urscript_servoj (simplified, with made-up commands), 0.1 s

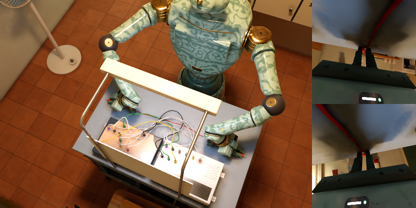R joints 97 34 -120 90 108 -125 15, 510 -356 15, 1 -74 -67, 100 1 0, 12. L joints 98 35 -122 91 108 -126 16, 504 368 16, -1 76 -65, -100 0 2, 12. Torso joints 291. Base. Camera 989 226 1429, -36 -22 -91, -43 90 -5
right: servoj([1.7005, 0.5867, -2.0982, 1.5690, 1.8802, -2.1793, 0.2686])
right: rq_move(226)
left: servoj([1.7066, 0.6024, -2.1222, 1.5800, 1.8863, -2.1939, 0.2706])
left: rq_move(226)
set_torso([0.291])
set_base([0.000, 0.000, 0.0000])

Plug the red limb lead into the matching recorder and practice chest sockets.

right: servoj([1.7310, 0.5907, -2.1015, 1.5876, 1.9122, -2.1991, 0.2776])
right: rq_move(254)
left: servoj([1.7406, 0.6087, -2.1268, 1.6027, 1.9204, -2.2152, 0.2803])
left: rq_move(255)
set_base([0.000, 0.000, -0.0002])
